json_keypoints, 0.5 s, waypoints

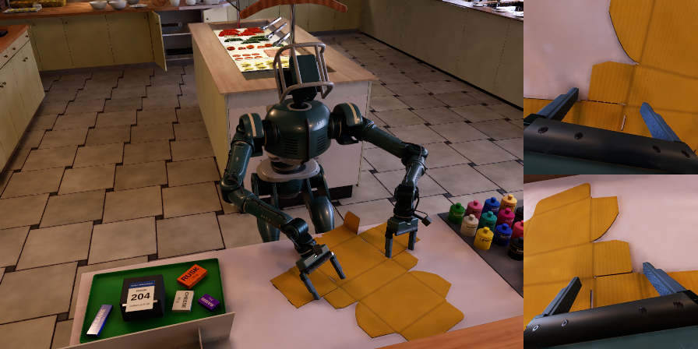R 697 -107 782, 56 37 -74, 45 -89 -11, 110. L 602 196 785, 25 -9 -96, 31 -93 17, 110. Base. Camera 1646 -544 1790, -84 20 -50, 24 97 -2
{"right": {"points": [629.8, -151.2, 870.7, 668.2, -49.2, 788.6, 726.1, -164.5, 774.9]}, "left": {"points": [571.6, 206.8, 900.2, 622.1, 135.2, 795.6, 581.5, 256.4, 773.5]}, "base": [0.0, 0.0, 0.000]}

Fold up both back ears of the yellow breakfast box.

{"right": {"points": [603.7, -157.0, 880.6, 636.2, -61.5, 788.8, 681.7, -181.7, 771.5]}, "left": {"points": [556.6, 200.5, 898.7, 598.7, 124.5, 793.4, 565.9, 248.2, 771.2]}, "base": [-0.1, 0.0, 0.000]}
